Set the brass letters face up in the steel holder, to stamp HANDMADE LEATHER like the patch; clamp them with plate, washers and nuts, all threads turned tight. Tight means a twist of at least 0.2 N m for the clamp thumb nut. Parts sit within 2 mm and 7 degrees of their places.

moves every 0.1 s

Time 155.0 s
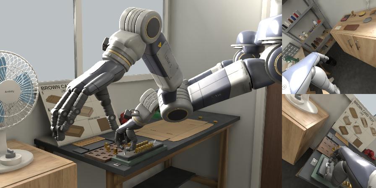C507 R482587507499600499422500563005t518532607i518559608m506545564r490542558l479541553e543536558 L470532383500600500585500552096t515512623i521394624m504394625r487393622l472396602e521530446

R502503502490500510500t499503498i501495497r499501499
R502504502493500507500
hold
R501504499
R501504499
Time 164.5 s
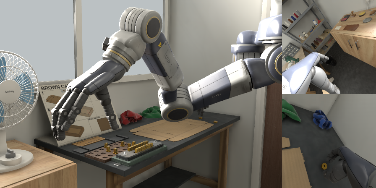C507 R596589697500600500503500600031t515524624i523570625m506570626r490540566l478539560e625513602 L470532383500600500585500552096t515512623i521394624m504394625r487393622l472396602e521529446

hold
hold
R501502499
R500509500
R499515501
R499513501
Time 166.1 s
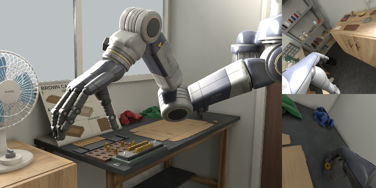C507 R595594698500600500503500600021t515527624i524562625m506564625r490540566l478539560e621517602 L470532383500600500585500552096t515512623i521394624m504394625r487393622l472396602e521529446

Rt500504500i500500499m500498500
Rt500508498i500499499m500496499r500500498l501500498
Rt500506499i500500499m500497499r500500497l501500497
R501497500t500505499i499497500m500497499r500500497
R501493500t500506499m500496499r500500497l501500497
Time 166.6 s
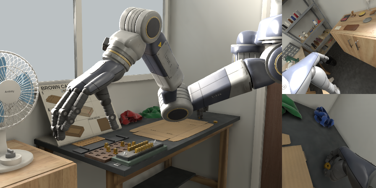C507 R595594698500600500503500600018t515529624i524562625m506563625r490540563l479539557e622517602 L470532383500600500585500552096t515512623i521394624m504394625r487393622l472396602e521529446

R501488499t501507498i499496499r500500497
R500484498t501508498m500496498r500500497l500500498
R498479495500496500500t501509498i500496499m500495498r500500497l500500498
R494476490500491500500l500501498e520480495
R487478479500486500500r500501497l500501498
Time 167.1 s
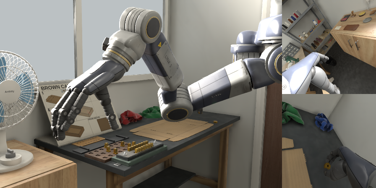C507 R594584696500600500496500600017t515530624i524561625m507563625r490540559l479539554e628510602 L470532383500600500585500552096t515512623i521394624m504394625r487393622l472396602e521529446

R479483468500483501500i499496499m499495498l500501498
R470488456500479501500t501510497i499495498e529486488
R464491449500476500500t501511497m499494498r500501499l500501499e519466491 Le500500500
R463494445500475500500m500494498e506449495
R464496443499475500500r499501499l500501499e499453496
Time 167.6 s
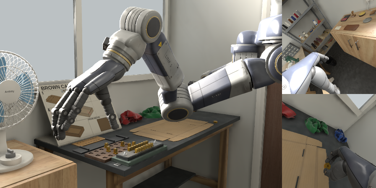C507 R578577672500600501457499590016t515530624i524561625m506562625r490541557l478541551e639494597 L470532383500600500585500552096t515512623i521394624m504394625r487393622l472396602e521529446

R465498442499475500500r499501499e497467496
R464498443499475501500e498477496
R465499443499475501500e500487497
R465499443500474500500e500495499
R465499443500474500500e499501501
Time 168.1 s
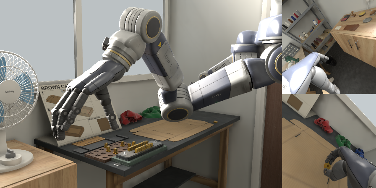C507 R559576640501600500420500560016t515530624i524561625m506562625r490542556l478542551e638482596 L470532383500600500585500552096t515512623i521394624m504394625r487393622l472396602e521529446

R465500442500475501500e496505503
R467500442499475501500e493507505
R468500442499475500500e490508507
R469501441500476500500e486508509
R470502441500476501500e482508510
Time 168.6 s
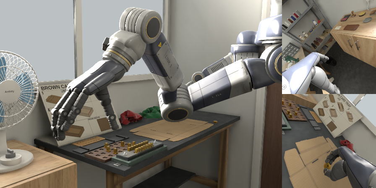C507 R541576607501600501401500517016t515530624i524561625m506562625r490542556l478542551e633485599 L470532383500600500585500552096t515512623i521394624m504394625r487393622l472396602e521529446

R470503441499475501500e475509512
R470503440499475500500
R471503440500476500500
R472505440500476500500e458513511
R473506440500475500500e454514509
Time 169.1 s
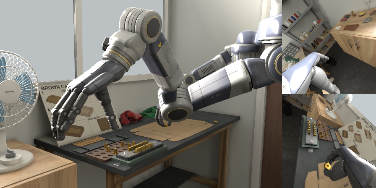C507 R525578574500600500405500469016t515530624i524561625m506562625r490542556l478542551e614490605 L470532383500600500585500552096t515512623i521394624m504394625r487393622l472396602e521529446

R474506441500476500500e452516506
R478506449499478501500e456516502
R483506458499481501500e463516499
R487504468500485500500
R491503478500490500500
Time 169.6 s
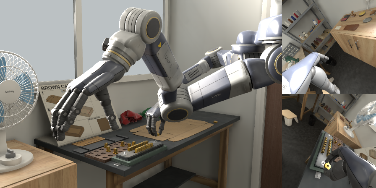C507 R514581548500600500424501435016t515530624i524561625m506562625r490542556l478542551e591498605 L470532383500600500585500552096t515512623i521394624m504394625r487393622l472396602e521529446

R496506489500495501500
R500508496
R501505500
R501502500
hold
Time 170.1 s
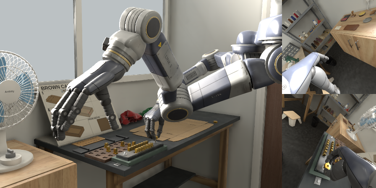C507 R513583545500600500427500432016t515530624i524561625m506562625r490542556l478542551e589501605 L470532383500600500585500552096t515512623i521394624m504394625r487393622l472396602e521529446

hold
R502502500
R503503501
R502504500
R501503500
R500503500
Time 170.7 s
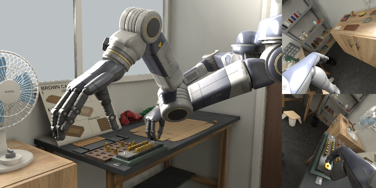C507 R513584545500600500427500432016t515530624i524561625m506562625r490542556l478542551e589502605 L470532383500600500585500552096t515512623i521394624m504394625r487393622l472396602e521529446

R501503500
hold
hold
hold
R500502499
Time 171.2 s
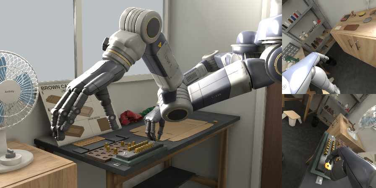C507 R514585545500600500427500432016t515530624i524561625m506562625r490542556l478542551e589502605 L470532383500600500585500552096t515512623i521394624m504394625r487393622l472396602e521529446

R500504500500501500500
R501503500500510500500
R502501500500519500500e499492500
R502501499500522499500e509515501 Le500500500
R502502499500525499500e517540500
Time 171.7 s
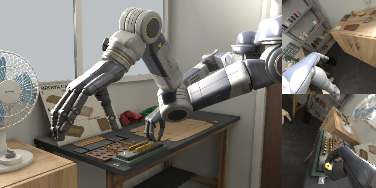C507 R513586545500600500414501450016t514530624i524560625m506563625r490542556l478542551e590503605 L470532383500600500585500552096t515512623i521394624m504394625r487393622l472396602e521530446

R502502500500531500500t501511497i499496499m500493497r500501500
R502501500500536500500
R501501500500541500500
R501501500500544500500
R502501500501544500500t503510498m499491497
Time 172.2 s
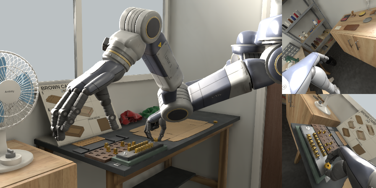C507 R513586545500600499401500517016t514531624i523561625m507564625r490543556l478542551e593532599 L470532383500600500585500552096t515512623i521394624m504394625r487393622l472396602e521530446

R502501500501544500500t502508498m499493497e469536473
R502502500500545500500t500503499i500498499m500497499
R502502500500542499500t499500500i500501500m500501500e466527469
R503501499501527499500t499498500i500502500m500503500
R503501499501510499500t499497500i500503500m500503500
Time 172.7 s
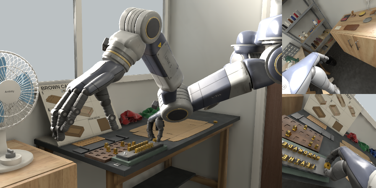C507 R513586545500600500438500579020t514529624i524563625m507566626r490543556l478542551e578548584 L469532383500600500585500552096t515512623i521394624m504394625r487393622l472396602e521530446

Rt499496500i500503500m500503500
hold
Ri499502500
hold
hold
Ri500499500
